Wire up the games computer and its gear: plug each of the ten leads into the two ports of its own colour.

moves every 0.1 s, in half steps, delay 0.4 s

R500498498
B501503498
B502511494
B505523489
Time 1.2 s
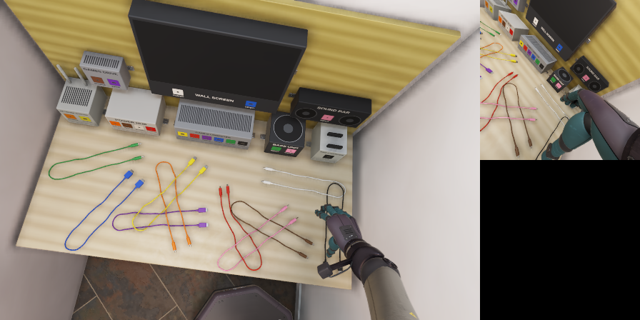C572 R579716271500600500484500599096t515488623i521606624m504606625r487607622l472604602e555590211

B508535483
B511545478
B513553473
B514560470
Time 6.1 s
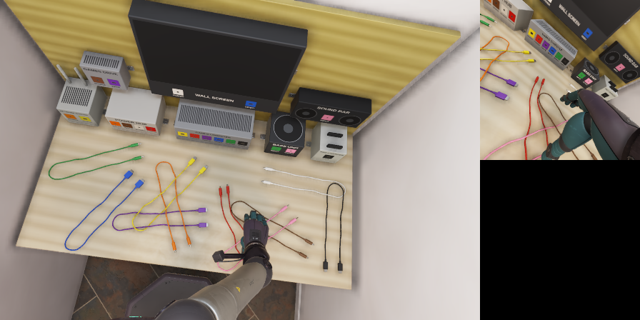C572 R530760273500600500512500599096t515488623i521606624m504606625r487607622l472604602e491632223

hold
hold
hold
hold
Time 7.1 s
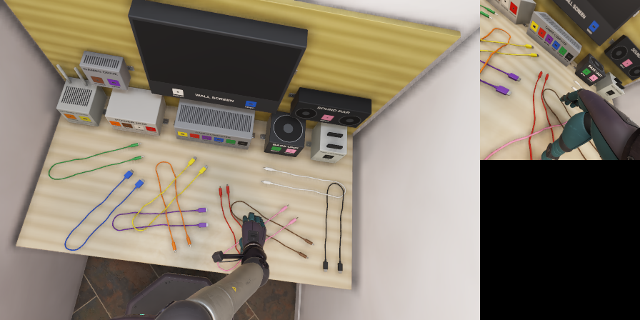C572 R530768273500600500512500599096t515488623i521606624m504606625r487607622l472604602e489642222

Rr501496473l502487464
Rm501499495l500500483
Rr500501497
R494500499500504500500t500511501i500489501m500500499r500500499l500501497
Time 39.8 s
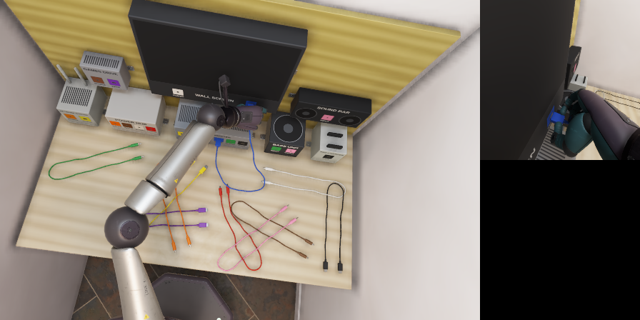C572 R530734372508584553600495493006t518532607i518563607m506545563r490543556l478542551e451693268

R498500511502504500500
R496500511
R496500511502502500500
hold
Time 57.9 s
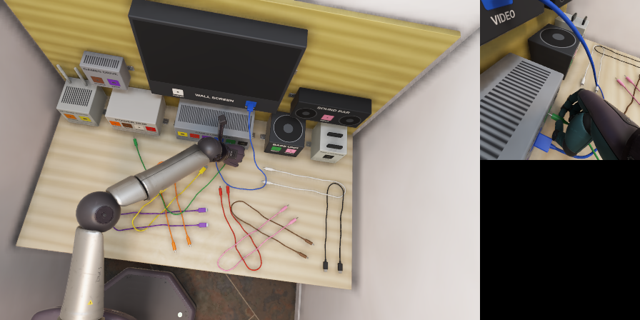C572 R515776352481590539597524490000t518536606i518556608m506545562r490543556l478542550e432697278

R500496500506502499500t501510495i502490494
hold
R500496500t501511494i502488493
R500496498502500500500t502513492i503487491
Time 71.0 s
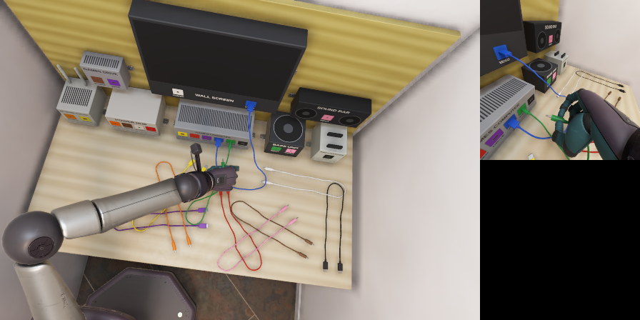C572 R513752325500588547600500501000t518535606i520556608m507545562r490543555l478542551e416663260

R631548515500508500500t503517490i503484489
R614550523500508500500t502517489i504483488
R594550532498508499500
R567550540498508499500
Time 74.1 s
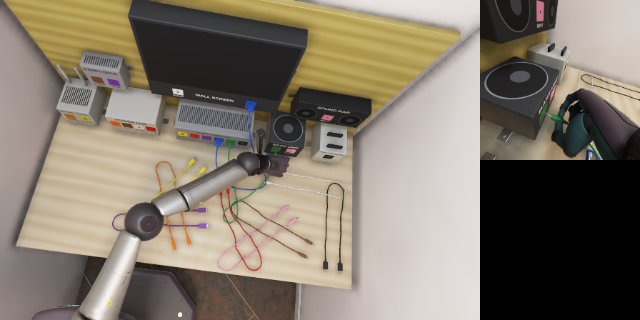C572 R559776345506591542599499486000t519535606i520555608m507545562r490543556l478542551e457713274

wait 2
R499498504
R498498509500502500500
R498494511502502500500
R498490509
R499488504504500499500
hold
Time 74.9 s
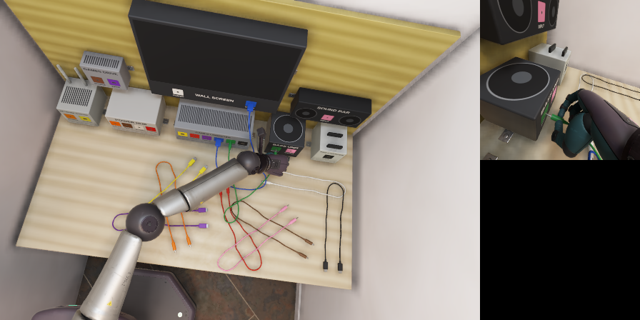C572 R559776345506591542599499486000t519535606i520555608m507545562r490543556l478542551e457713274

R499494502t501510496i501490494m500500501
Rt501508497i501491495
hold
Rt501510495i500489493
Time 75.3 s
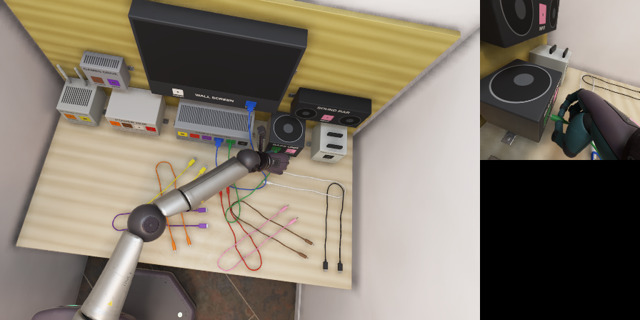C572 R560776347507590543599499485000t519535606i520555608m507545562r490543556l478542551e458714274

Rt501512494i500487491
Rt501514493i500486490
Rt502515491i500484488
Rt503517490i501483487
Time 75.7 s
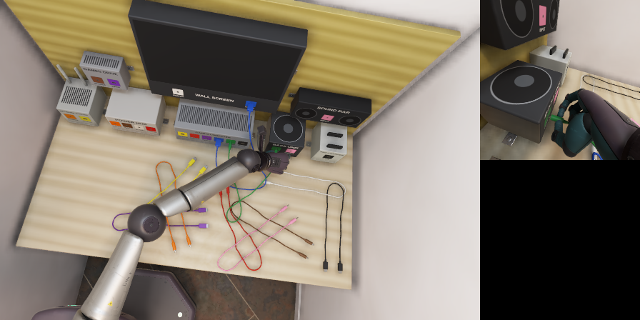C572 R560775347507590543599499485000t519535606i521556609m507545563r490543556l478542551e458714274

Rt503515491i503484489
Rt502512494i502488492m500500499
Rt502508496i502492494
R498498500i501491494
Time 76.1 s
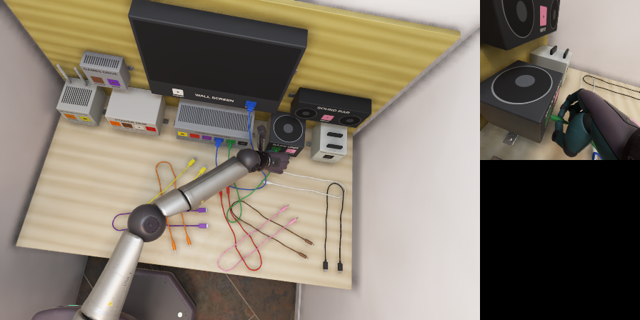C572 R559775347507590543599499485000t518535606i519555608m507545563r490543556l478542551e458714274

R497498505t501510494i500489492
R497498507500502500500t501508496i501491494
R498498509m500500501
R496498511502504501500t501510495i501489493
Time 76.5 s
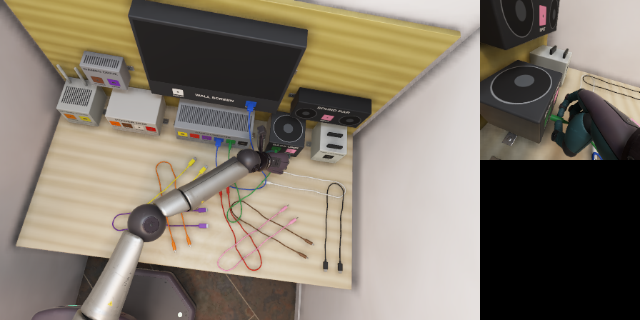C572 R560775347507590543599499485000t519535607i520556609m507545562r490543556l478542551e458714274

R496500511t502512494i502488492
R496500511t503514493i503486491
R497500513502502500500t503516491i503485489
Rt503517490i503483488
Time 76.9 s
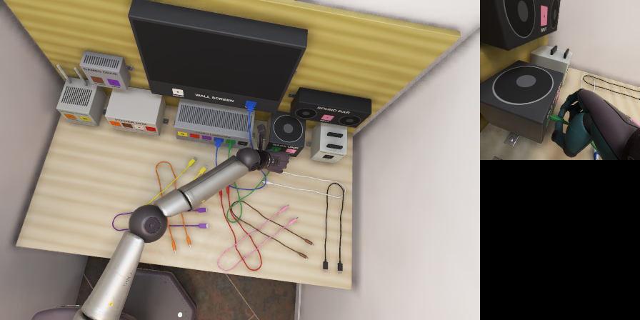C572 R559775348507590543599499485000t518535606i519556608m507545562r490543556l478542551e459715274

hold
hold
hold
R497498505t502512494i502488492
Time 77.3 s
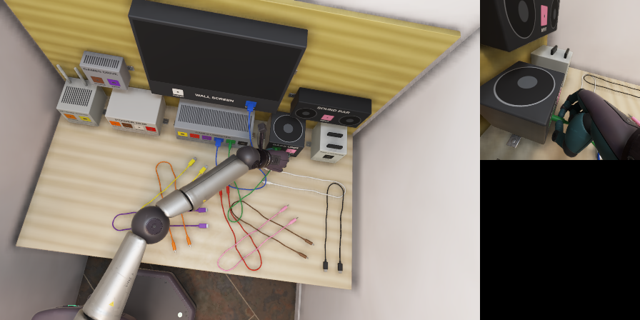C572 R560776349508590544599500483000t518535606i519556608m507545563r490543556l478542551e460717273

R499498502t501503499i501497499
R498498500t500498500i500501500
Rt500496501i499504500
R498500499t500495500i499505500
Rt500496501
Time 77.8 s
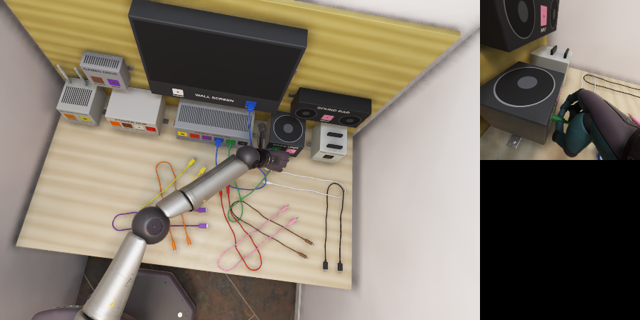C572 R560776349508589544598500482000t517536606i519556608m507545563r490543556l478542551e460717273

Rt501500500
R500494492t500501500i499502500m500499504r500499502l500499501
R499484486m500498507r500498506l501498505
R497474478m500498507r500499504l500498504e477478507
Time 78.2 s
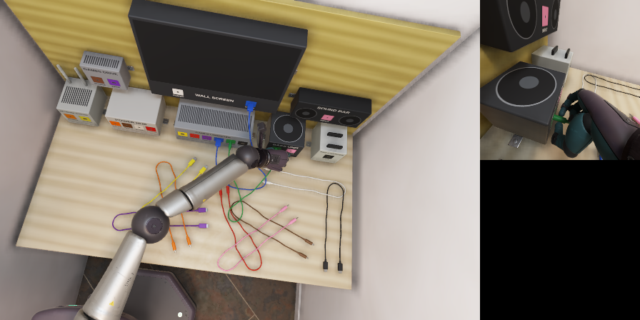C572 R559776350508589544599500483006t517531606i519560608m507545563r490543556l478542551e460717273

R495466462500496500500m499500506r500497504l501498504e468460512
R493464444500492500500m499501505r500498504l501498503
R491462418500484500500m500500502l501499503
R486466394498476500500m500500502
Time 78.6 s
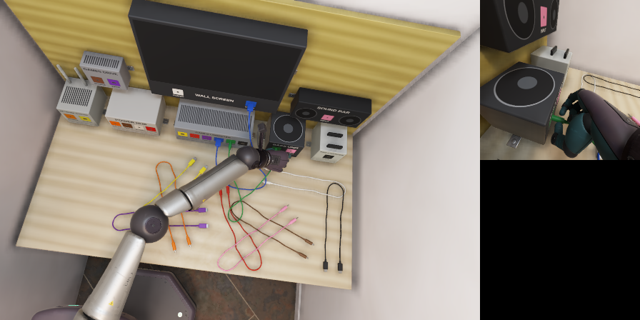C572 R560775349508589544599500483005t517532606i518562608m507543568r490541559l479540554e460716273

R479472382498466500500r500500502l500500501
R469478386496458501500l500500501
R464486408496452499500r500501501
R460490433496448499500r500501501l500501501
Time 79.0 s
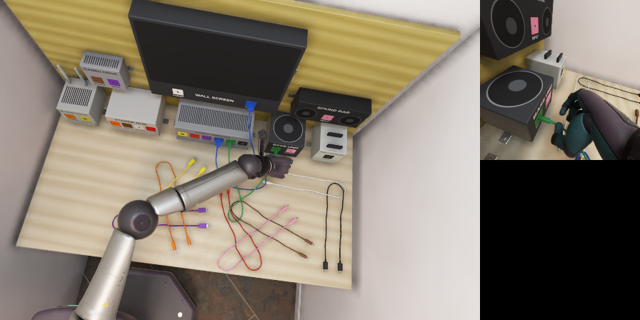C572 R559769340505589545599500488006t517532606i518563608m506543573r490539564l479538558e454707275

R457494457496446499500
R458496469496446499500
R459498475496446499500
R460498477498448499500e549474435
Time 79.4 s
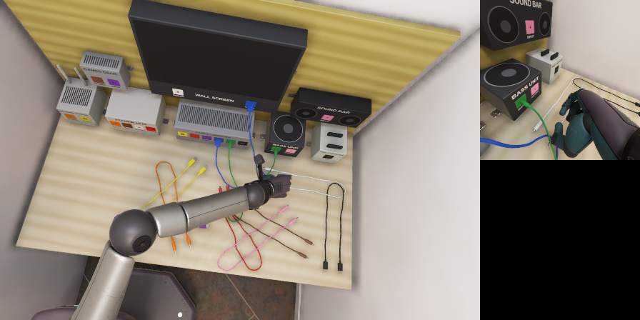C572 R555766322496590544600500510006t517532606i518563608m506543574r490540565l479538559e457681265

R460500477498448499500
R460500477498448499500
R460500477498448499500
R462500476498448499500
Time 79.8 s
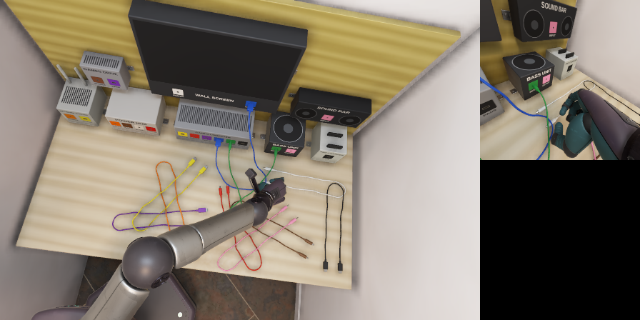C572 R548766317484591539593500538006t517532606i518563608m506543574r490540566l479539559e469669249

R460500477500448498500
R460500477500448498500
R460500477500448498500
R460500477497448497500
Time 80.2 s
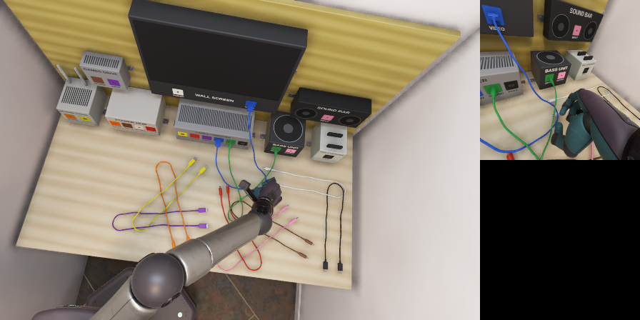C572 R541766314475592531578500562006t517532606i518563608m506543574r490540566l479539559e475666241

R460502477497450497500
R460502477500450498500
R460502477500450498500
R460500477500448498500
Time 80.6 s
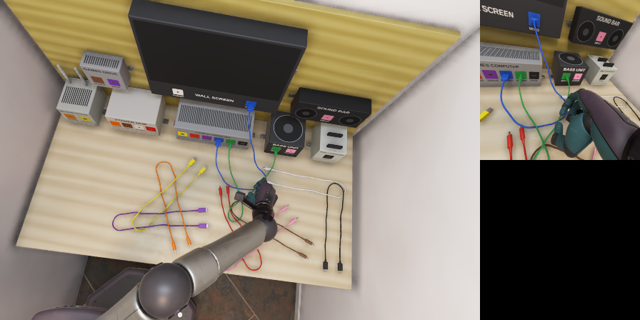C572 R535766310468592523557500582006t517532606i518563608m506543574r490540566l479539559e478666236

R458500479500448498500
R458500477500448498500e505512505
R458500477500450498500
R458502477499450496500
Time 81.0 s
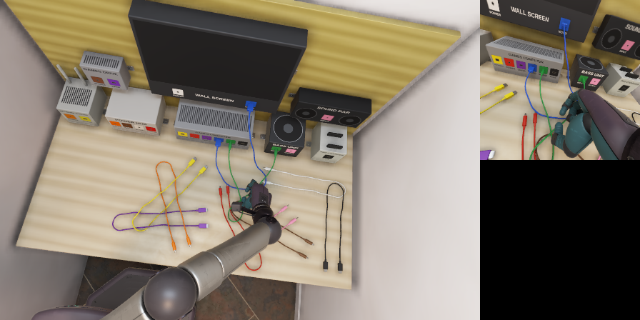C572 R528767306465593512533500595006t517532606i518563608m506543574r490540566l479539559e481667234

R456502477500450498500
R458502477501448498500
R458500477501448498500
R458500477501448498500
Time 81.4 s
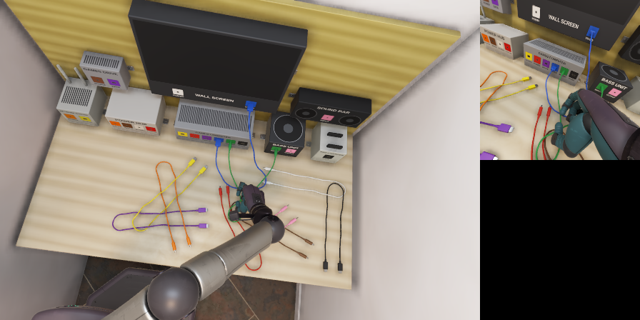C572 R522767302464593502505500600006t517532606i518563608m506543574r490540566l479539559e482669234

R456500477501450498500
R456500477501450498500
R456500477501450498500
R456500477501448498500
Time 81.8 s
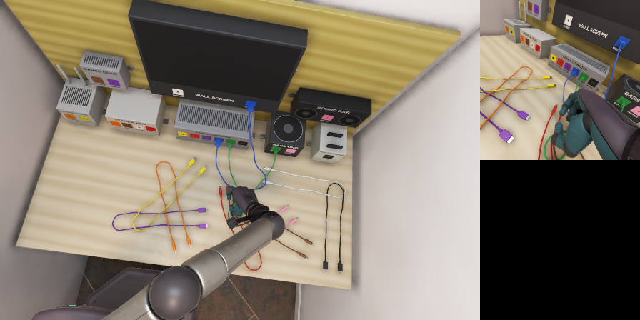C572 R515768298467594492476500597006t517532606i518563608m506543574r490540566l479539559e483670235

R456502477501448498500
R455502476501448498500
R455502476501450498500
R455500476501450498500
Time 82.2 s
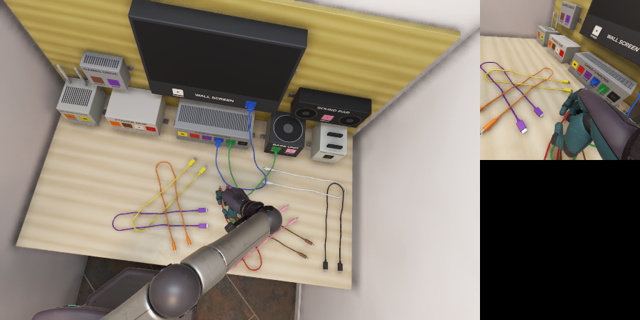C572 R509768294472595485450499587006t517532606i518563608m506543574r490540566l479539559e483671236

R455500476501450498500
R455500476501448498500
R455500476501448498500
R457502475502448500500e478494520
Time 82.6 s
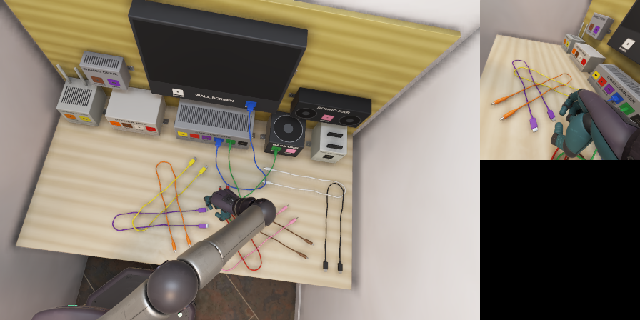C572 R502769291479595478428500569006t517532606i518563608m506543574r490540566l479539559e481671238

R455502475502450500500
R457502475502450500500
R455500474502450500500
R457500473504448499500
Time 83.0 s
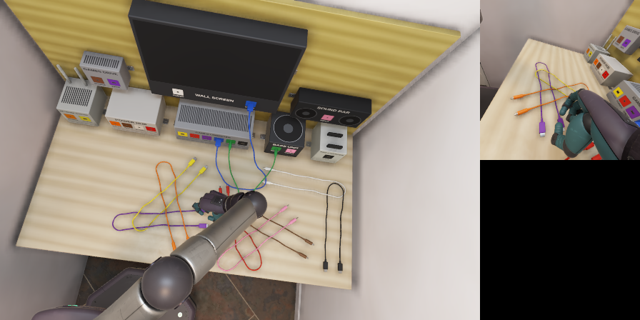C572 R496769287487596474411500546006t517532606i518563608m506543574r490540566l479539559e479670240

R455502475504448499500
R457504475504448499500
R458510477502450500500
R462518478502450501500
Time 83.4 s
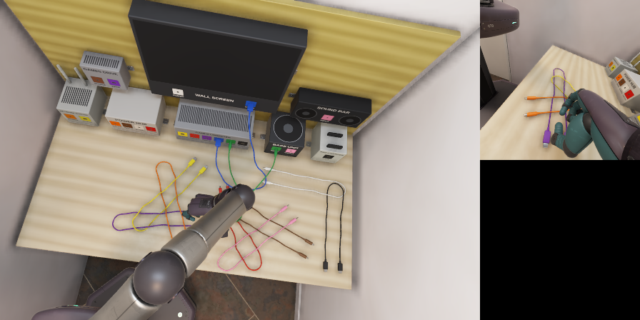C572 R489770283494596473402500520006t517532606i518563608m506543574r490540566l479539559e475668242

R469532481502454501500
R476542485502458501500
R485546489502468500500
R492542494502476500500
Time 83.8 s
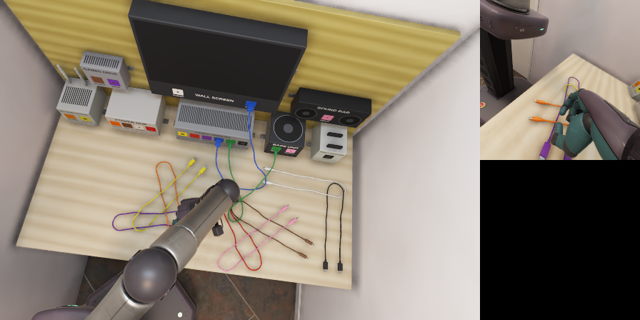C572 R483771279502597474400500491006t517532606i518563608m506543574r490540566l479539559e471665243

R495530497
hold
R500504498500498500500
R500500498
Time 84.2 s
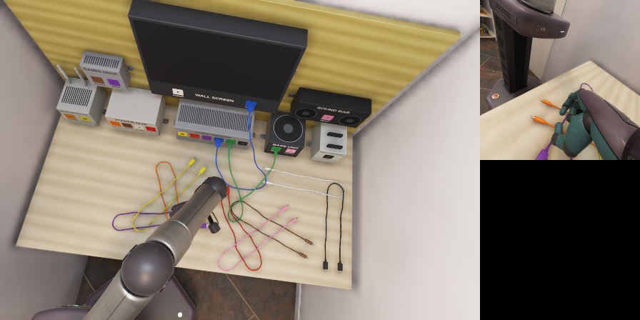C572 R479777277507597477405500469006t517532606i518563608m506543574r490540566l479539559e469667246

hold
hold
hold
hold
hold
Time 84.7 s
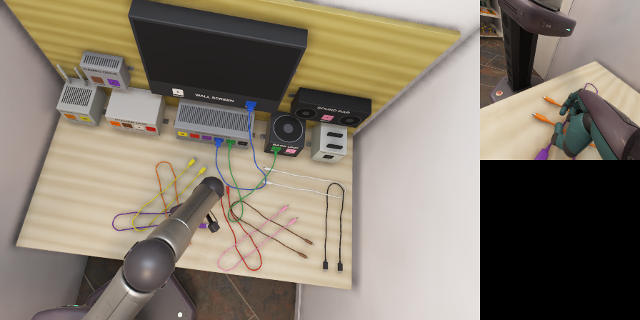C572 R479780277508597477406500465006t517532606i518563608m506543574r490540566l479539559e470669248

hold
R503508487
R509518475
R512528462
R513532460
R510532465500498500500
R509530475
R505526485
R502524491
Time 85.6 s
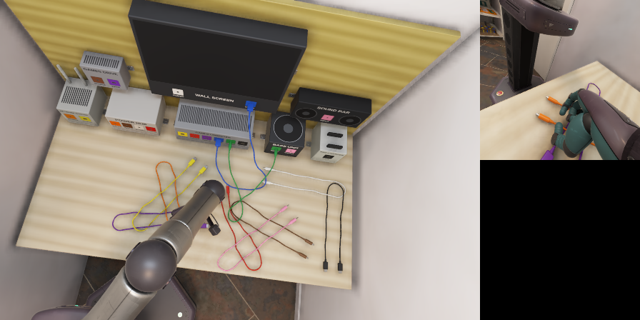C572 R480783274508597477406500465006t517532606i518563608m506543574r490540566l479539559e471669247

hold
hold
R500502498
Rt501505500i501494499
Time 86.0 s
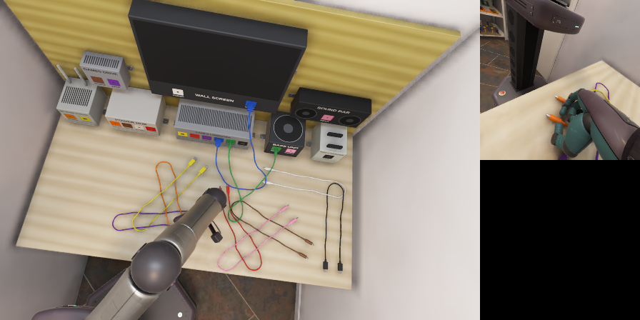C572 R482788270509597477407500464006t517532606i518563608m506543574r490540566l479539559e473671247

Ri501494500
R500502498t500504500
Rt500498500i500500499
Rt500504497i501494496m500500499r500500499l500500499
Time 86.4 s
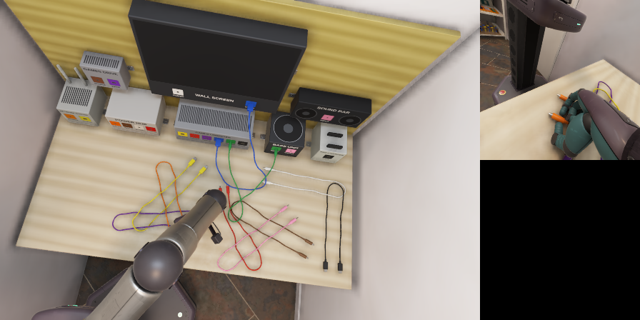C572 R482790269509597477407500464006t517532606i518563608m506543574r490540566l479539559e474672248

Rt501511493i502488492m500500497r500500497l500500497
Rt502516491i503484491l501500497
Rm500500497r500500497
Rt502516492i503485492m500500497r500500497l501501498
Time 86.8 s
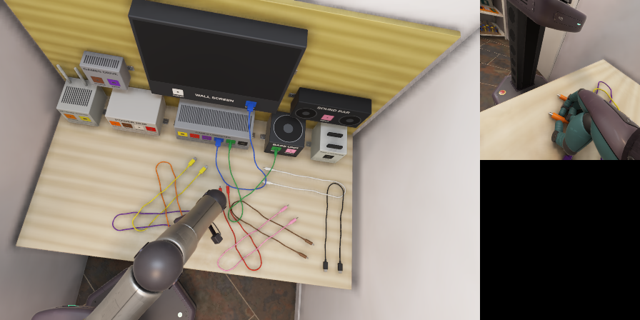C572 R482790269509597477407500464001t518535606i519559608m506543574r490540566l479539559e474672248

Rt501512494i502488494m500500497l501501498
Rt501507497i501492497m500500497r500500497l500500498
Rt501506497i501494497m500500497r500500497l500500498
Rt501507496i500493496m500500497l500500498
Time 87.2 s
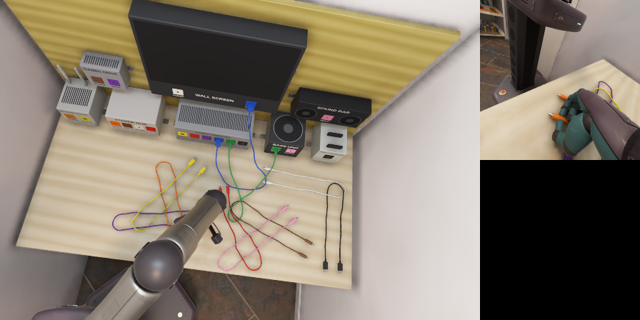C572 R482790269509597477407500464000t518537605i519556606m506543571r490540563l479539557e474672248

Rt501510495i501491495m500500497r500501497l500501498
Ri501490494m500501498l500501498
R500494500t502513493i503488493m500501498e493498504
R500482500500502500500t502515492i503486492m500501499r499501499l500501499
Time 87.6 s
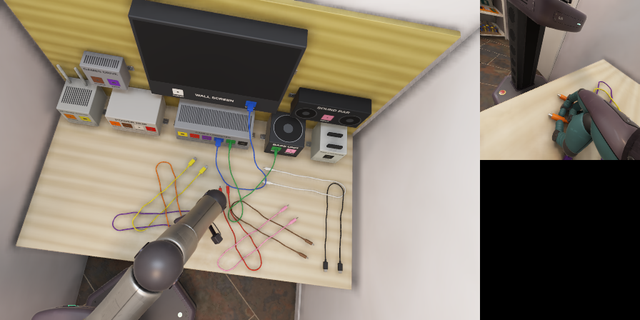C572 R482790269509597477407500464000t518536606i519556607m506543567r490540559l479540554e474672248

R500464500500504500500t502516491i503486491m500501499
R498448499498510499500t502511494i502489494m500501499r499501499
R498428500494518499500t501507497i501493497r500501499
R499408502491528498500t501506497r500502499
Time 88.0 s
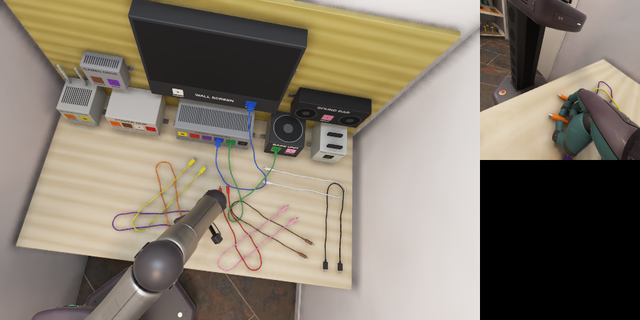C572 R482790269509597477407500464000t518536605i519556607m506544564r491541557l479541551e474672248

R497390507487536497500i499493496
R496380509485540497500r500501500
R493378514483544498500
R492380518484546500500t502509496i502492495
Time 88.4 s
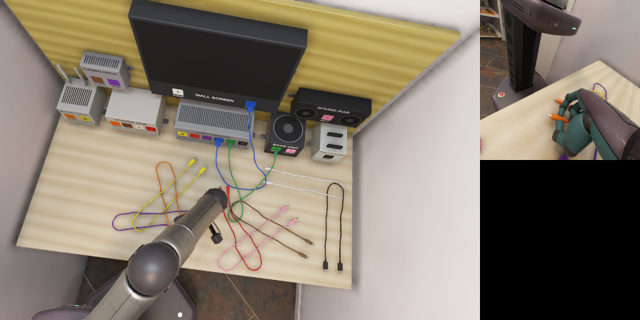C572 R482783269508597476405500469000t517536606i521556608m506545562r490542556l478542551e471668246

R489384523484548500500t502511495i502490494
R487390524484550502500t502512493i502488492
R486394526484550502500t502511494i502489493
R486396526482550504500t502512493i502488492e478476485
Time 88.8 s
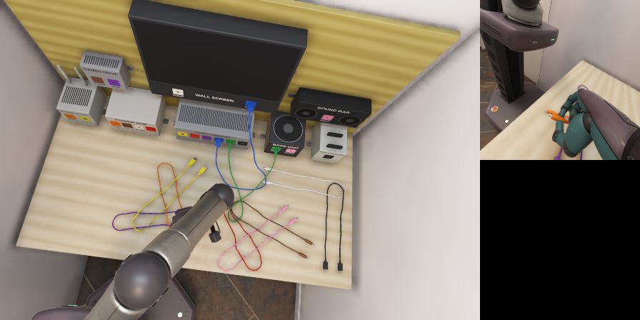C572 R481765271504595468401500489000t517536606i519556608m506545562r490543556l478542551e468660240

R486396528483550506500t502508496i498492495
R488396527483548506500t502506497i498494496
R488396527485548508500i501494497
R487396526485548508500t501508496i501493496
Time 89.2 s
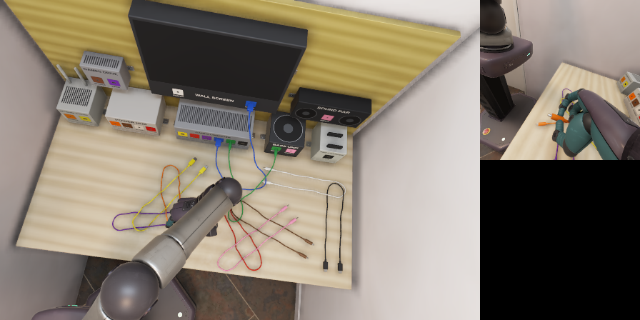C572 R479747274493591460401500516000t518536605i522556607m506545562r490543556l478542551e464655236

R487396526486550509500t501507497i501494497
R487394526486550509500
R487396526486550511500
R487394524488550511500
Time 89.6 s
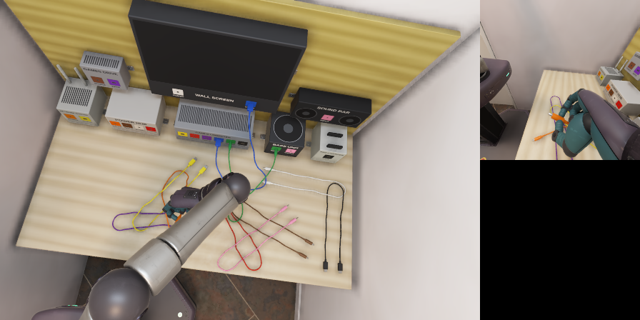C572 R476730279479587455409500542000t518536605i519556607m506545562r490543556l478542551e461651233

R487396522489550513500
R487396522489550513500
R487396522491548514500
R487396524491548514500
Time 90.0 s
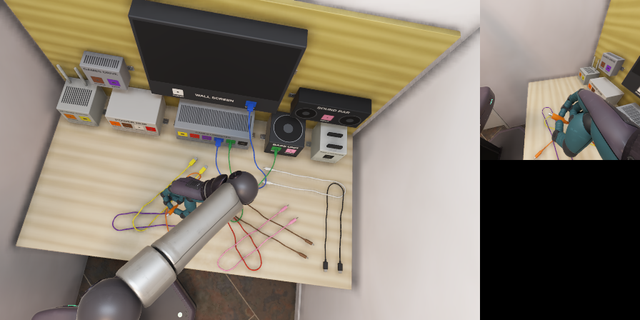C572 R474713284463582456424500565000t518536605i519556608m506545562r490543556l478542551e458648229

R487396522493548516500
R487396522493550516500
R484396520494550518500
R484396520496550517500
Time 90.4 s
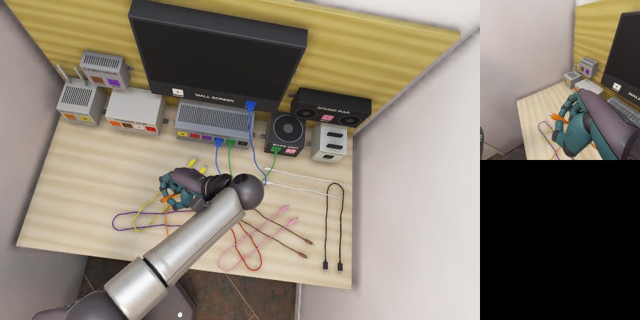C572 R471697288446576464445500583000t518536605i519556608m506545562r490543556l478542551e455644224

R484396520496550517500
R484396520498550517500
R484396520500550516500
R484396518500550518500
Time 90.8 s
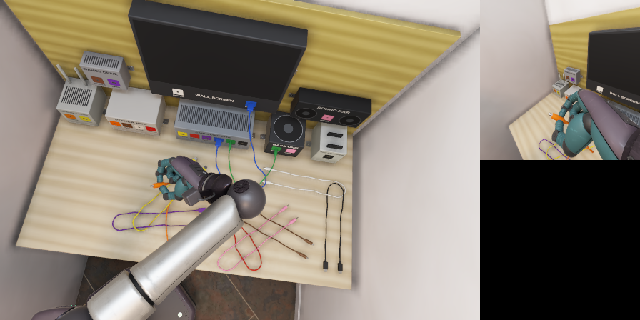C572 R469680292432570478469500595000t518536605i519556608m506545562r490543556l478542551e450640219

R484396518502550518500
R484396518502548518500
R482396519504548518500
R482396519506548515500t502509496i502492495
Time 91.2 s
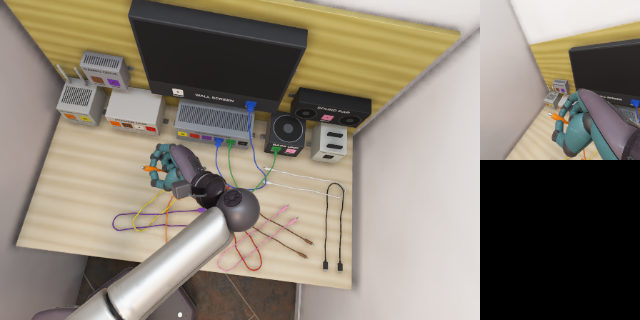C572 R466663297422563497496500600000t518536605i519556608m506545562r490543556l478542551e443637213

R481396517506550515500t502510495i502490494
R481396517508550515500t502512494i503488493
R479396517508550517500t502514493i503487492
R480396519509550514500t502515491i503486490
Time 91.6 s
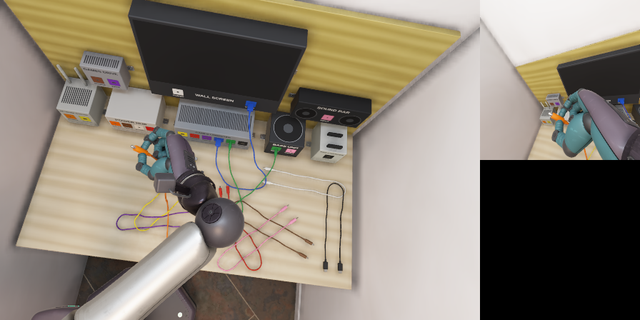C572 R463647301419555519523500597000t518536605i519556608m506545562r490543556l478542551e436634206

R476398522511550514500t502516491i504485490
R475400526511550512500t502517491i504484490
R462418542511546512500
R445450564511540510500
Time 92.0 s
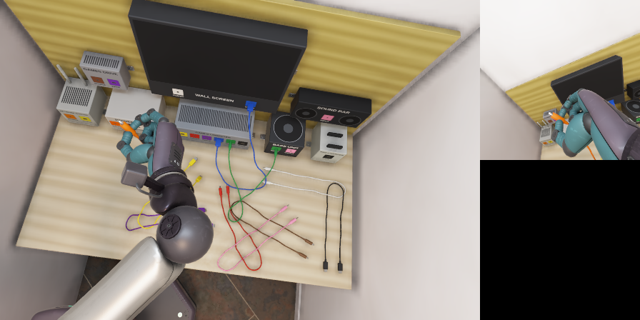C572 R460630305423547542548500588000t519536605i519556607m506545562r490543556l478542551e428633198

R426494581508530506500
R418538589505520503500
R420574578500514498500
R426600560494512493500
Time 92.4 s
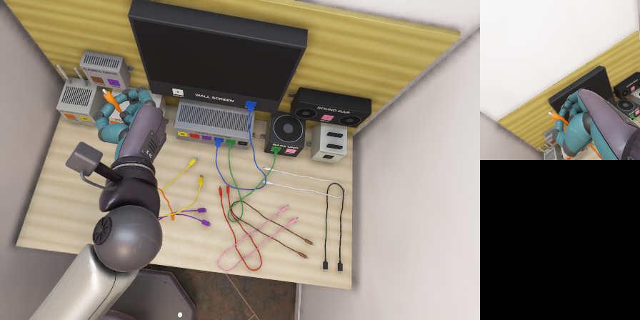C572 R457614311434539564570500571000t518537605i519556607m506545562r490543556l478542551e423632192

R433618538488514491500
R441630518485518489500t502513494i503487492
R446636506483520488500t501508497i502491495r500500499l500500499
R449638500481522488500t501507497i502492495
